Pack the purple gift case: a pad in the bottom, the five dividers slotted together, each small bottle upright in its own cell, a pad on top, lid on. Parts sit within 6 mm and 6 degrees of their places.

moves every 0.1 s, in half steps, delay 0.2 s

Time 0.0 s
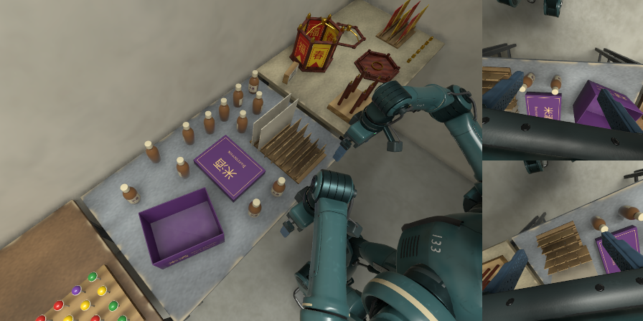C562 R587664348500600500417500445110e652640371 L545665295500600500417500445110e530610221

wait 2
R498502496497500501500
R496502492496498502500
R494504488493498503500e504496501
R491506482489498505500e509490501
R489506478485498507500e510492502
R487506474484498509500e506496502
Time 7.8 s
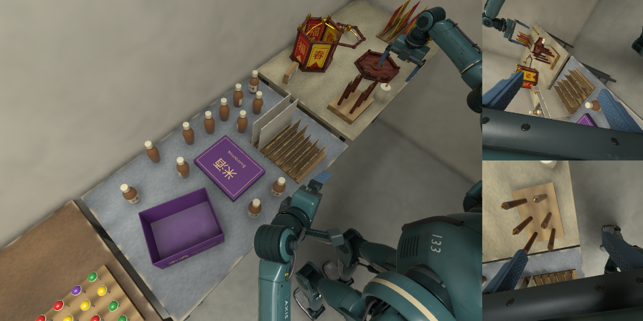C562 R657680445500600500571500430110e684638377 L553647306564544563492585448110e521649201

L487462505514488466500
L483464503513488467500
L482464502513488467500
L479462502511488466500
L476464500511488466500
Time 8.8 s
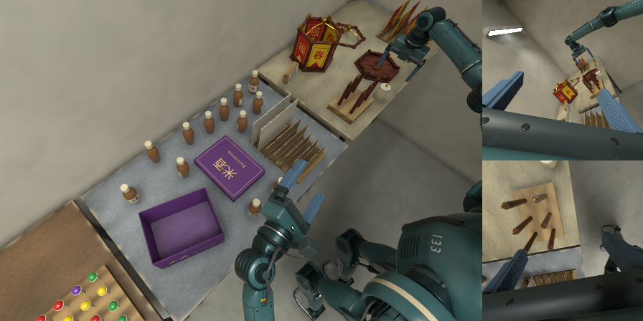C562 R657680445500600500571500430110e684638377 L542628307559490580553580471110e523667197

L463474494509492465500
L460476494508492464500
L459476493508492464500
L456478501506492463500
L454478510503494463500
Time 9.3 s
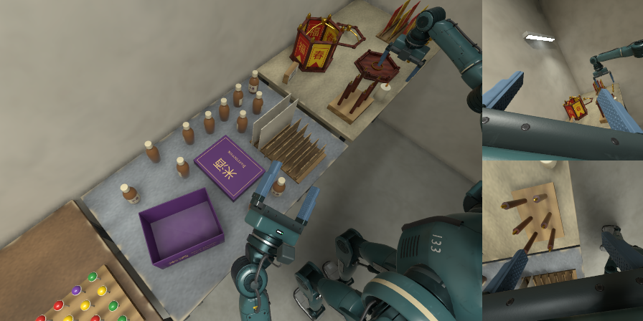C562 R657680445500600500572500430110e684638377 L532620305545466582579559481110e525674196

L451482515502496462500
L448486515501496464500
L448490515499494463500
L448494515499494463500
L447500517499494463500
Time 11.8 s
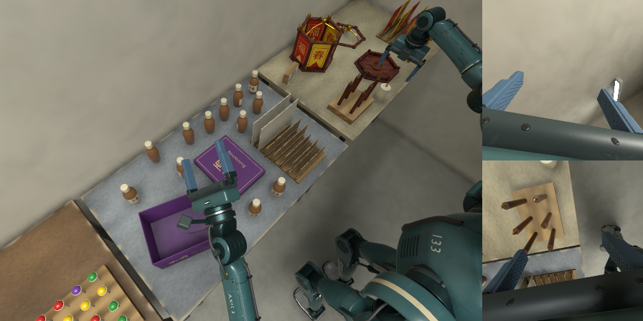C562 R657680445500600500571500430110e684638377 L480631325469472591568426500110e518675209

L482542522488498465500
L485544521488498465500
L490546522488498465500e493514527
L495546521485498465500
L500546522484500467500
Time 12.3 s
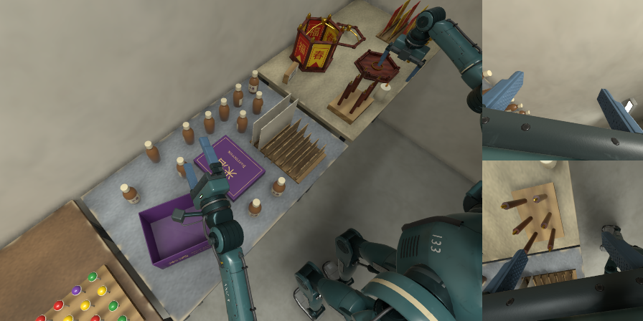C562 R657680445500600500571500430110e684638377 L475643332462494592539409510110e516674213

L505546521484500467500
L508546520482500466500
L514544519481500467500
L519542518480500469500
L523542516480500469500
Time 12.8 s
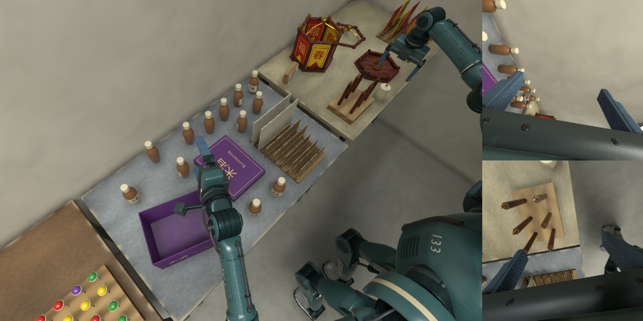C562 R657680445500600500571500430110e684638377 L476656338465522591506404526110e514677223

L524538514479500471500
L528536512476500471500
L532534510476500471500
L533530506475498473500
L534528500471498475500
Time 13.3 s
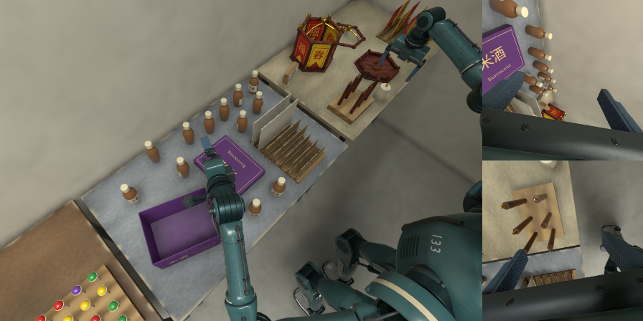C562 R657680445500600500571500430110e684638377 L483666342474547585483412544110e513677231

L533524494470496477500
L531520490469496478500
L529516483468494480500
L526510477466490482500
L523506470467488484500
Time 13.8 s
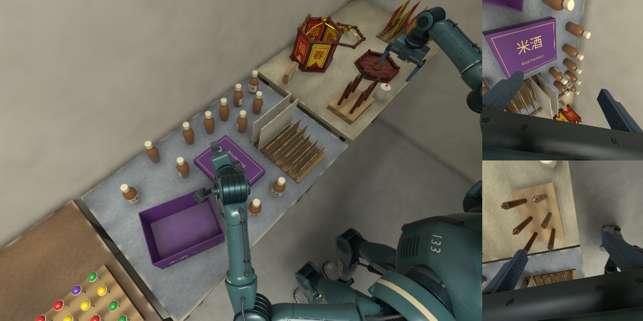C562 R657680445500600500571500430110e684638377 L492673341485572568464433564110e512674240

L518502464467486487500
L511498456468484490500
L503492451467482492500e498466510
L497490444470478491500e495452497
L492490438472474491500e494450484
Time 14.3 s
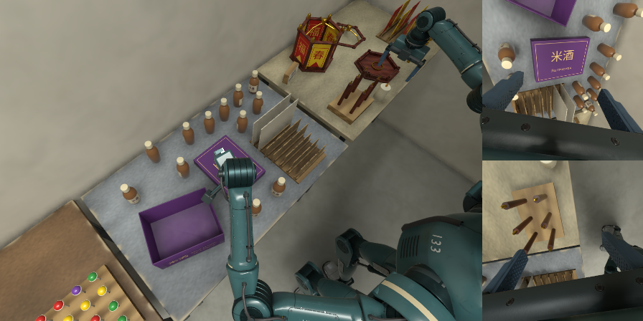C562 R657680445500600500571500430110e684638377 L496674331489591541447460575110e512669248

Re499494497 L485492431475472490500e497458473
L481496429481470489500e499466463
L480504430489468485500e499472448
L479514432494468481500e501482442
L480516435496468481500e502494448
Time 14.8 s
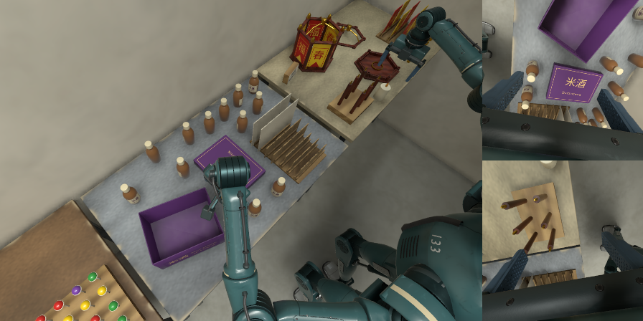C562 R657680445500600500571500430110e684637376 L493672314492598517426482565110e511657242

L482516439496468481500
L485514448497474483500
L489510463499480487500
L494506481
hold
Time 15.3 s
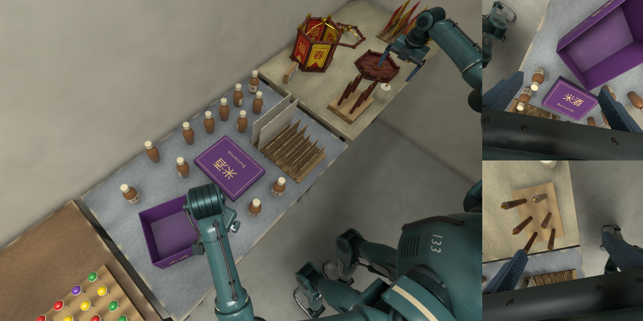C562 R657680445500600500571500430110e684637376 L488676298504599514410498543110e511656229

L500500500
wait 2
B501502500
B502505500
B503509500
B505512499
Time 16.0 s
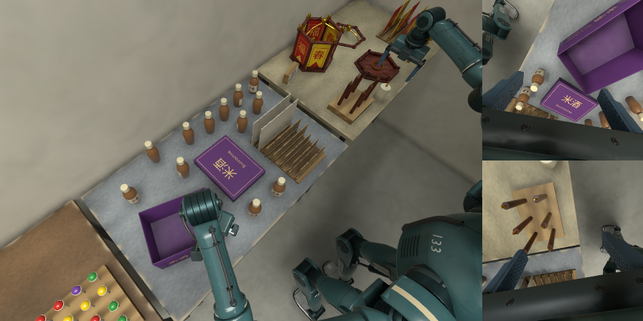C562 R657680445500600500571500430110e684637376 L487676296506599514409499541110e511656227

B507515499
B508518499
B509522499
B510525499
B511528499
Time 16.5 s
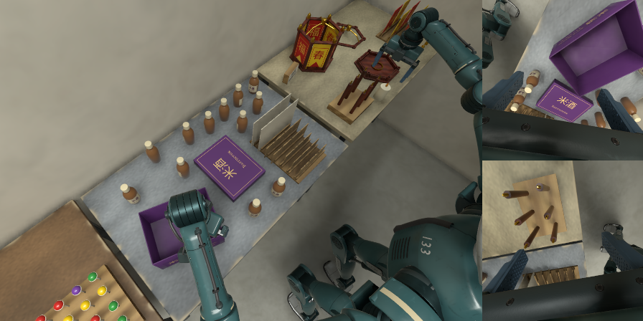C562 R650680444500600500571500430110e677637375 L480676296506599514409499541110e504656226

B512530499
B513532498
B514534498
B515535498
B515537499
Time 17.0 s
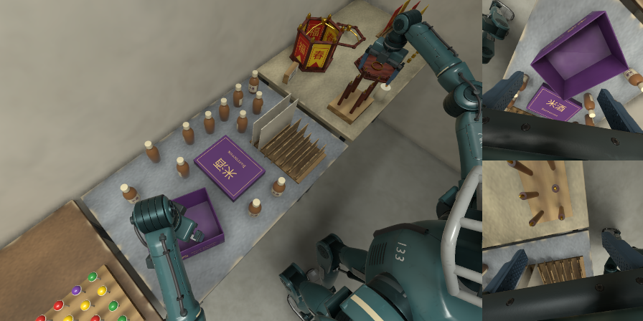C562 R633680440500600500571500429110e657637370 L462676293506599514409499542110e483656223

B516538499
B516539498
B516539498
B516539498
B516539498
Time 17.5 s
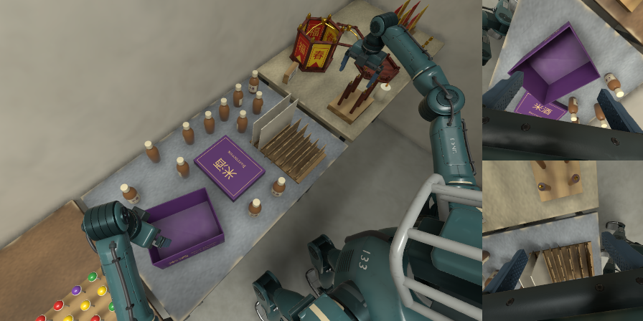C562 R614680436500600500571500429110e640637367 L443677290506599514409499542110e466656220

B516538498
B515537499
B515536499
B514534498
B514533498
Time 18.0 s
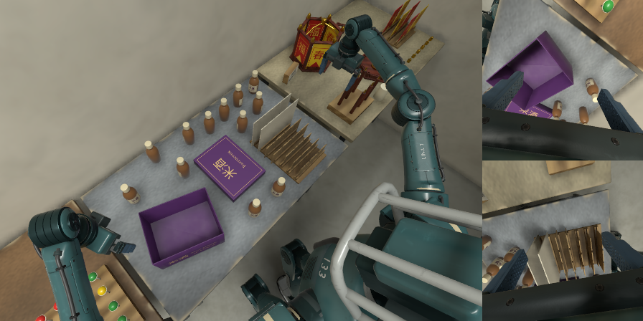C562 R593680432500600500570500429110e619637363 L421677287506599514410499543110e443656217

B513531499
B512528499
B510526499
B509523499
B508520499
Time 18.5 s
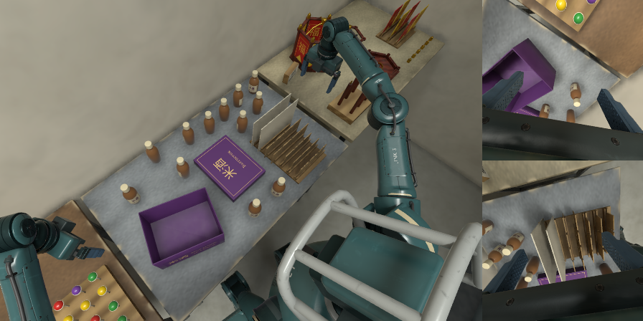C562 R575680429500600500570500428110e601637359 L402677284506599514410500543110e425656215

B507516499
B506513499
B504510499
B503507500
hold
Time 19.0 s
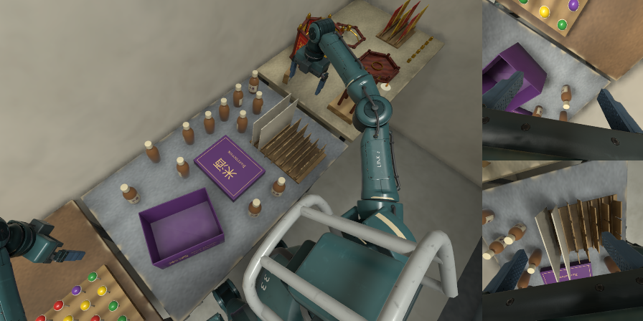C562 R565680427500600500569500428110e591637357 L392677283506599514410499544110e414656213

hold
hold
hold
hold
R499514502500500500460
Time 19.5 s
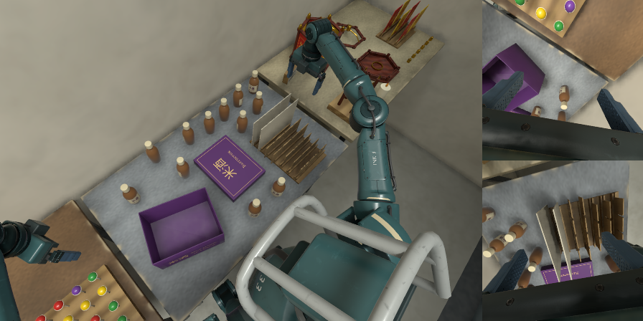C562 R564680426500600500569500428110e589637357 L390676282506599514410499544110e412656213

R498532503500500500460
R495556504502500501460
R494568505501500503460
R495560504501500503460
R495542504502500501460
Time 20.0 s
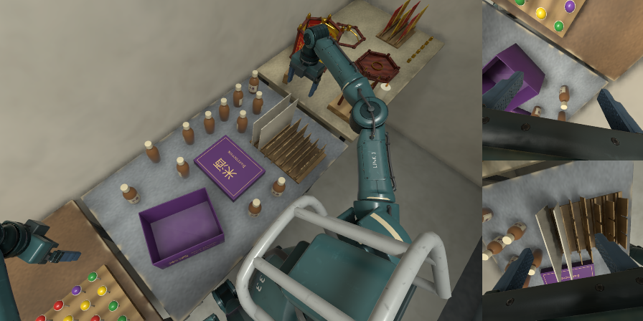C562 R563687427500600501569500428087e591639357 L390677282506599514410499544110e412656213

R497520501500500500463
hold
hold
hold
R497508498
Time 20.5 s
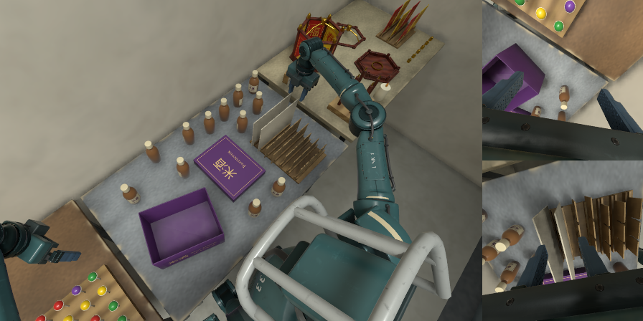C562 R562697428499600500569501428042e592644358 L390677282506599514410499544110e412656213

R493518493
R487536486
R484548484e516508499
R488552489e507510500
R495550494
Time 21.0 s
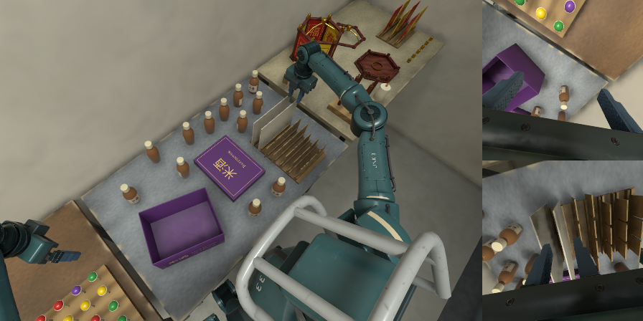C562 R560701426499600500569501428032e593645358 L390677282506599514410499544110e412656213

R498540496
R498526499
R500512500
hold
hold
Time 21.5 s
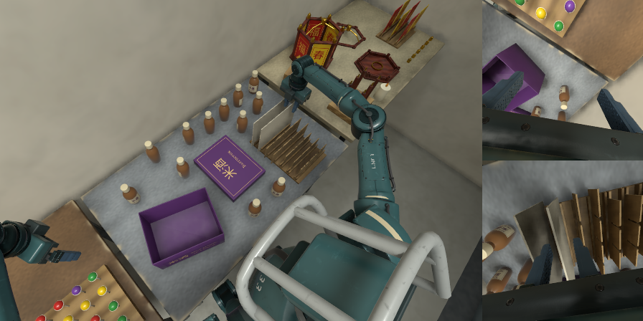C562 R559712424499600500569501428032e595648359 L390676282506599514410499544110e412656213

hold
R500500500502500501468
hold
R500500500
hold
hold
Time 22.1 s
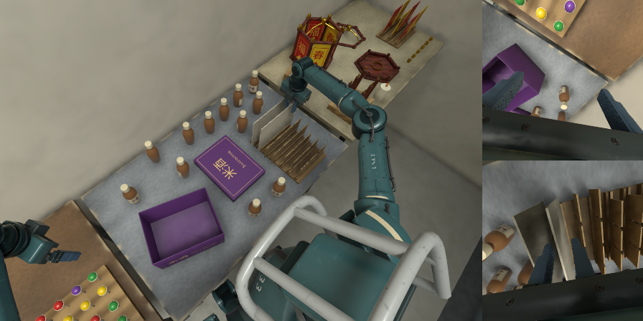C562 R559713424499600501569502428022e595648359 L390677282506599514410499544110e412656213

hold
R500492500
R500480500
R495462494500502500500
R489446485
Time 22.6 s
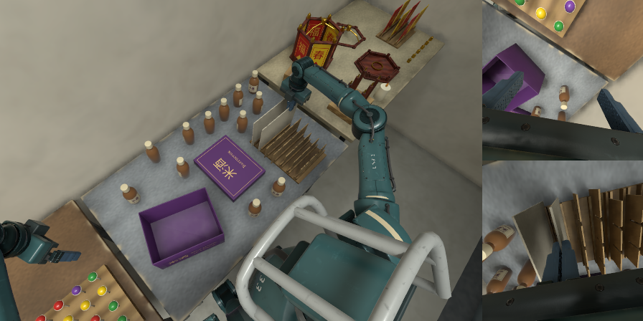C562 R559712424499600501569502428002e595648359 L390677282506599514410499544110e412656213

R472444466500504500500e514462490
R452456440502508501500e524458487
R437464422503512502500e526462487
R433466417503512502500e518468488
R433466417501512503500e508470488
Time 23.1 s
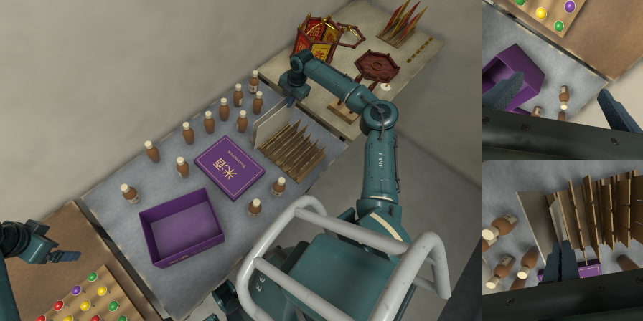C562 R552700417498600502567503426002e599640356 L390677282506599514410499544110e412656213

R433468417501512503500e497470491
R433468417503510502500e488470492
R433468417503510502500e481470492
R433466417501512503500e474470492
R432466419501512503500e467468492
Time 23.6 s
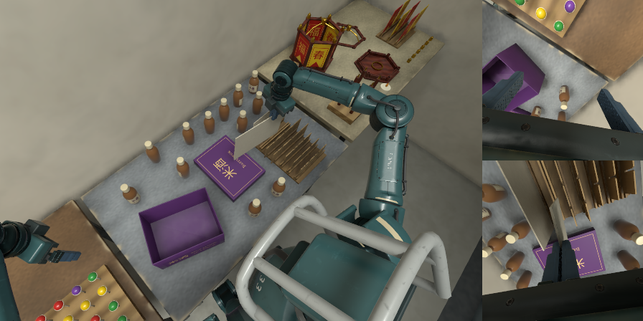C562 R534691394497600506558506419002e601632353 L390677282506599514410499544110e412656213

R432466419503512502500e461466490
R433468417503510502500e458466488
R435468418503510502500e453466484
R435466418502512501500e449466482
R433468417502512501500e444466478
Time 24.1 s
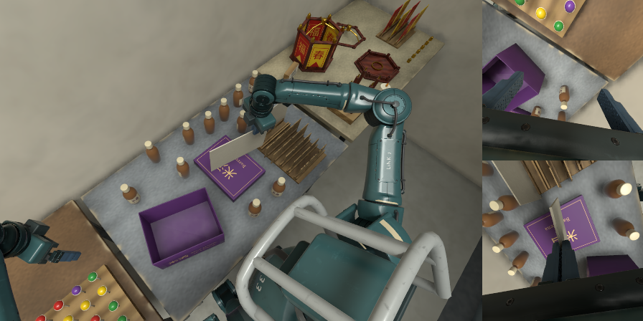C562 R516682372496600509549509413002e591623351 L390677282506599514410499544110e412656213

R433470417502510504500e439468475
R432476416502510504500e437470471
R432482416503512502500e432474468
R433490414503512502500e427478464
R431498413503512502500e427482462
